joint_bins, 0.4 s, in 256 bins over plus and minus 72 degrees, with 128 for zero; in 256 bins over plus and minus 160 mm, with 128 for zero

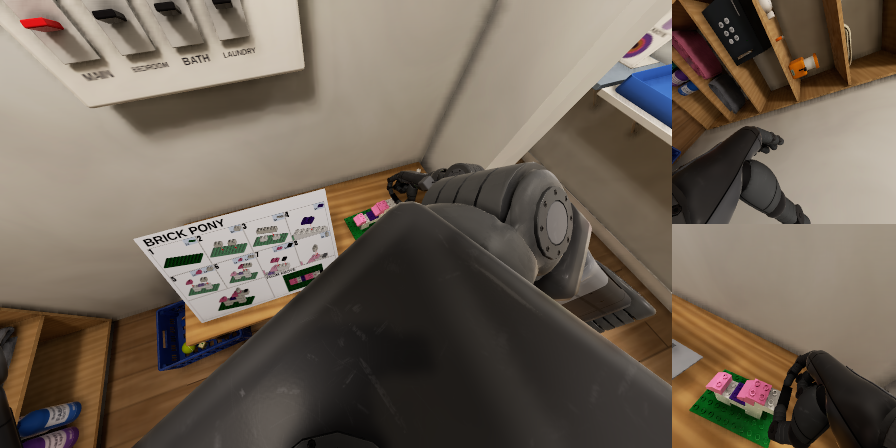R joints -52 28 44 116 74 -48 -4, 200 -459 843, 13 35 -93, 94 -33 0, 16, tips 17 24 107, 18 66 108, 7 45 63, -10 43 56, -22 42 51. L joints 11 37 -9 122 -16 -62 163, 533 356 1128, 97 -21 13, -25 -88 40, 96, tips 15 12 123, 21 -106 124, 4 -106 125, -13 -107 122, -28 -104 102. Torso joints 364. Base. Head -44 62. Camera 36 -45 1437, 34 -33 -88, -69 -72 0

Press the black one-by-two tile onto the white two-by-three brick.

129 128 127 126 128 129 128 36 128 128 128 128 128 128 128 128 130 128 127 129 128 128 128 128 128 128 128 128 128 128 255 128 128 128 128 128 128 128 128 128 128 128 128 128 128 128 128 128 128 128 128 128
